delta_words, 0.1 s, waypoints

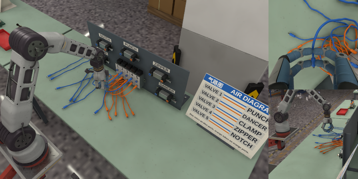R -213 953 887, 5 100 -2, 15 1 99, 0, tips 19 -8 131, 18 7 130, -18 11 132, -18 -12 132. Base. Camera 1089, -2 74 67, 100 2 0

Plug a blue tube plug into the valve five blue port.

R right 74 down 2 near 15 ccw 32 tipright 1t500516488i500478484m500474480r500526482 B501500500
